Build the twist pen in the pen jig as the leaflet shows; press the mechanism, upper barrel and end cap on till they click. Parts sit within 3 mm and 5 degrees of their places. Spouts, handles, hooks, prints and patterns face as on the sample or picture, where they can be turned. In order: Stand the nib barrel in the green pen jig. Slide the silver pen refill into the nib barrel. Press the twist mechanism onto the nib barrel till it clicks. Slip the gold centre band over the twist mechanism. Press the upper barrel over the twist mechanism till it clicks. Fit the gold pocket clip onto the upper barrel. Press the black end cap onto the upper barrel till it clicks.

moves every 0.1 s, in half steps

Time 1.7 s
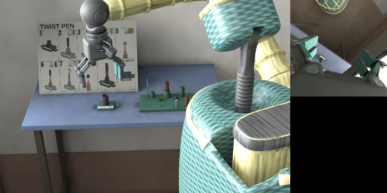C531 R459695586500600500409500459112e566638642

R500500500500500500460
R507504510500500500460
R515510526500502500460
R529516548500504500460
R543522567500508500460
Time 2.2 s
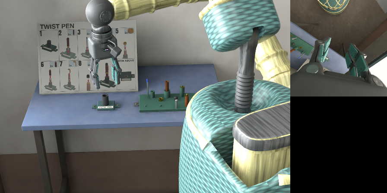C531 R463697594500600500408500461052e571640645

R551528579500510500472
R552530586500510500500
R554532587500510500500
R554532587500512500500
R554532587501514498500
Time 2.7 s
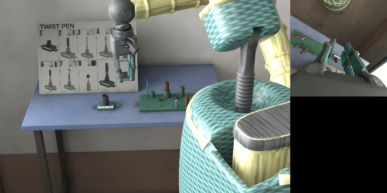C531 R478706617499600500404499471028e591648655

R554532587501514498500
R552534586500512500500
R553534584500512500500
R553534584501514498500
R553536584501514498500
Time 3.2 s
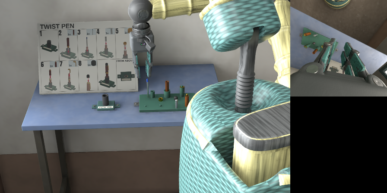C531 R491714639500600500402500482028e610656660

R553540584500512500500
R552540586502512501500
R551542583503512499500
R550544581501510498500
R546546575500510500500
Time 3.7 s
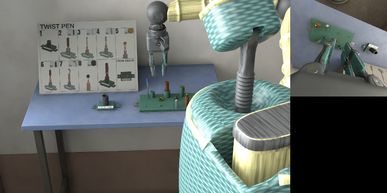C531 R506727664500600500400500494028e626665663

R542546569500508500500
R533544554500506500500
R523542538
R514534523503500499500e511522505
R506524511
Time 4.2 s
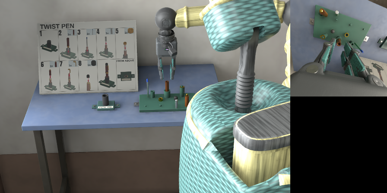C531 R514738676500600500400500497028e634672664

R499512502
hold
hold
R500500500
R500500500
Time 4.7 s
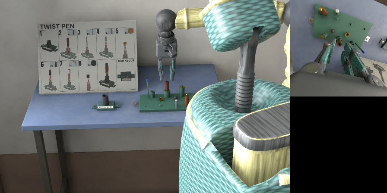C531 R514739676500600500400500497028e634673664

hold
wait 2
R499490497
R500482496
R500492491
R500508489
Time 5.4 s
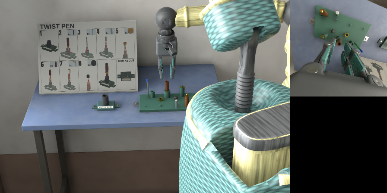C531 R514737675500600500400500497028e634672664

R501516494
R501516498
R499520497
R498526499
R500530500
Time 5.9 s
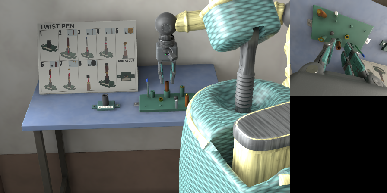C531 R513743674500600500400500497028e634674665

R500530500
R500522500
R500512500
R501504498
hold
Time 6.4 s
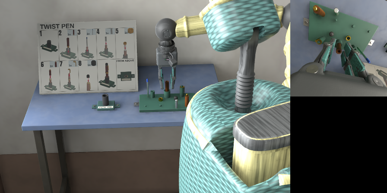C531 R514748674500600500400500497028e634676665

R498500499
R498500499500500500472
hold
R500498500
hold
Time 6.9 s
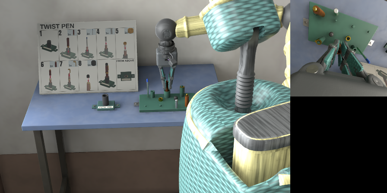C531 R514748674500600500400500497009e634676665

hold
hold
R500480500
R500458500
R499430497
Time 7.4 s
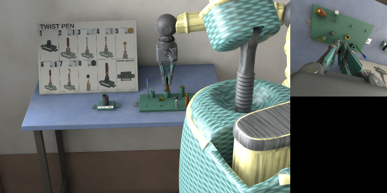C531 R514742674500600500400500497009e634674665

R496412498e502468490
R486404496
R468414493
R440442487
R418472484
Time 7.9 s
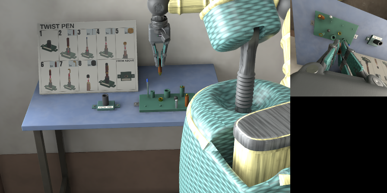C531 R504721672500600500400500497009e627664663

R405500482
R400516480
R398522479
R398524479
R398526479e404518500
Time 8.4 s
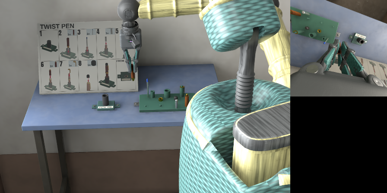C531 R477725666501600500400501497009e600663663

R400526480
R406528481
R416526483
R434522486
R451520492
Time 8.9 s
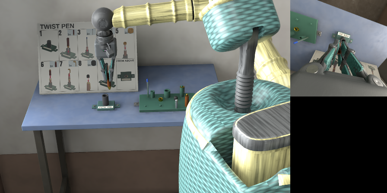C531 R455732662501600500400501497009e577667661

R469518495
R484514497
R493508497
hold
hold
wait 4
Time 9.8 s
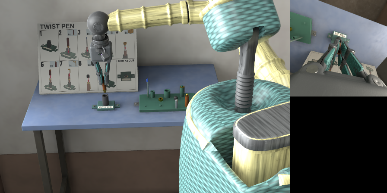C531 R451734661500600500400500497009e572669660

R500508500
R498518499
R498528499
R499536497
R501542498
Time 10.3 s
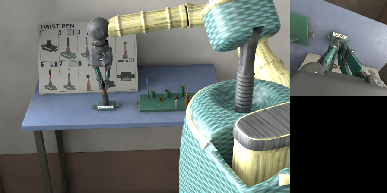C531 R451741661500600500400500497009e572672661

R500544500
R500534500
R500524500
hold
hold
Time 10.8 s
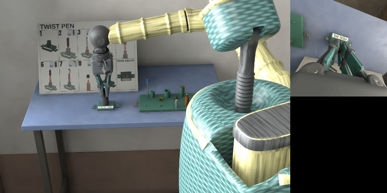C531 R451748661500600500400500497009e572676662

hold
R500500500500500500517
hold
hold
hold
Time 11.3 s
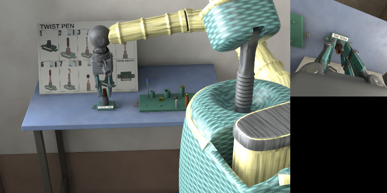C531 R451748661500600500400500497026e572676662

R500498500
R501482498
R501464498
R504446500
R512438503
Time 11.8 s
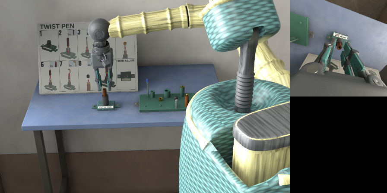C531 R452739661500600500400500497026e572672661

R534444513
R562460523
R582478532
R590490533
R591500531
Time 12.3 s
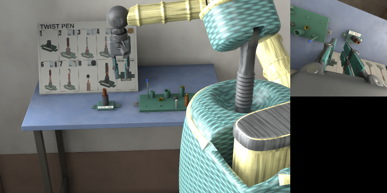C531 R471732669500600500400500497026e590667664

R590506533
R583508530
R571508527
R557510520
R544512515
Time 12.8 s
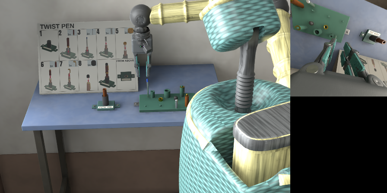C531 R491734676500600500400500497026e610669666

R526512509
R513510506
R504506502
hold
hold
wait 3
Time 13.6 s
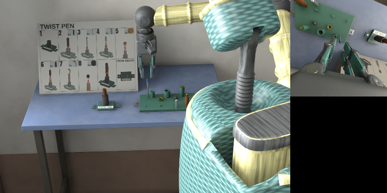C531 R494736677500600500400500497026e614670666

hold
R500512500
R499524502
R499530502
R500528500
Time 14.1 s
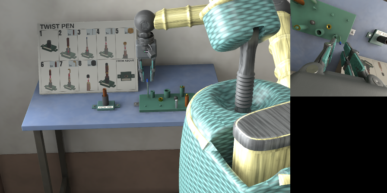C531 R494741677500600500400500497026e614672666

R501520498
R500512500
R498506499
hold
hold
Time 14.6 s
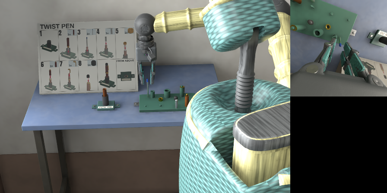C531 R494744677500600500400500497026e614673667

R501498498500500500474
hold
hold
hold
hold
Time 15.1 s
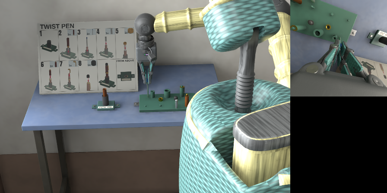C531 R494743677500600500400500497005e614673667

R500500500
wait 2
R488488497
R475474493
R452462485
R434456480
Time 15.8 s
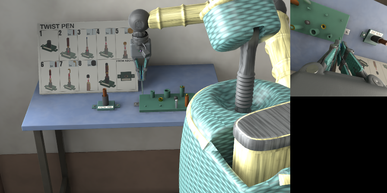C531 R488739676500600500400500497005e608671666

R421454476e427484492
R416456477
R415458476
R417460475
R423464475
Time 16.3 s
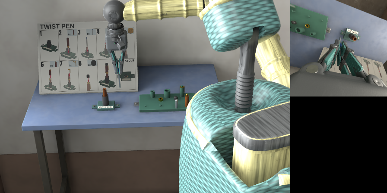C531 R464726668501600500400501497005e587666663

R433470479
R444478484
R455486487
R469496491
R485502495
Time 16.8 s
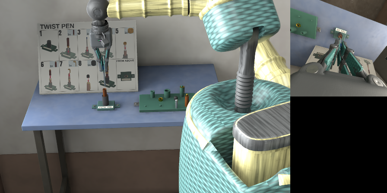C531 R452722665500600500400500497005e573664658

R495504498
hold
R500500500500498500500
hold
hold
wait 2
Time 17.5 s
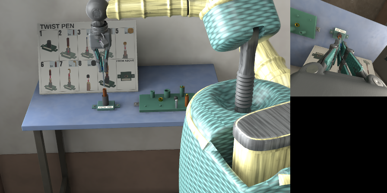C531 R451722665500600500400500496005e572664658

R500508500
R501518503
R501526503502500501500
R500530500
R498538499502500501500
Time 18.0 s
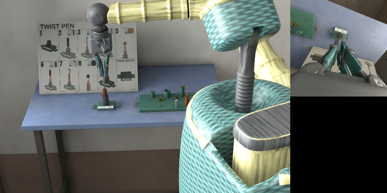C531 R451729665500600501400500496005e572666659

R498548499
R500552500
R500546500
R500530500502500501500
R500520500
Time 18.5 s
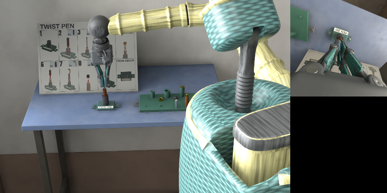C531 R451740665499600502400500496005e572671661

hold
R500502500
hold
hold
R498500499500500500520
hold
